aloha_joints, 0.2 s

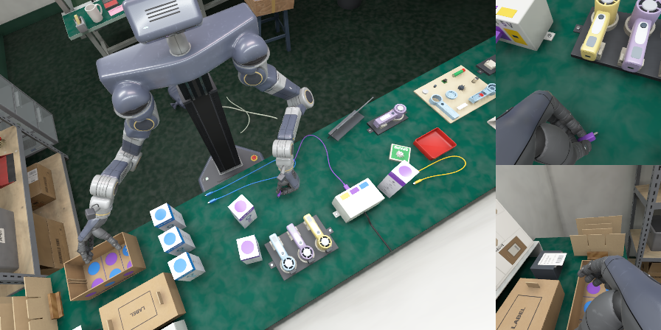R joints 94 39 -61 119 11 -84 90, 427 -518 246, 71 -2 -71, -3 -100 0, 93, tips 15 -7 124, 21 101 125, 3 100 125, -13 101 122, -27 98 106. L joints 69 38 -97 110 28 -84 97, 426 150 43, -2 -55 -83, -61 -66 45, 0, tips 17 -35 125, 16 -52 126, 5 -41 112, -10 -41 57, -22 -41 51. Torso joints 600. Base. Camera 766 -14 1111, -44 7 -90, 39 91 -12
[1.197, 0.658, -1.685, 1.923, 0.481, -1.468, 1.692, 0.00, 0.017, -0.035, 0.125, 0.016, -0.052, 0.126, 0.005, -0.041, 0.112, -0.010, -0.041, 0.057, -0.022, -0.041, 0.051, 1.635, 0.672, -1.058, 2.068, 0.198, -1.464, 1.573, 0.97, 0.015, -0.007, 0.124, 0.021, 0.101, 0.125, 0.003, 0.100, 0.125, -0.013, 0.101, 0.122, -0.027, 0.098, 0.106, 0.600, 0.000, 0.000, 0.000]

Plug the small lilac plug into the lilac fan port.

[1.138, 0.647, -1.569, 1.845, 0.588, -1.472, 1.732, 0.00, 0.019, -0.054, 0.118, 0.020, -0.034, 0.118, 0.005, -0.041, 0.111, -0.010, -0.041, 0.057, -0.021, -0.041, 0.051, 1.635, 0.672, -1.058, 2.068, 0.198, -1.463, 1.573, 0.97, 0.015, -0.007, 0.124, 0.021, 0.101, 0.125, 0.004, 0.101, 0.125, -0.012, 0.101, 0.122, -0.028, 0.101, 0.104, 0.600, 0.000, 0.000, 0.000]
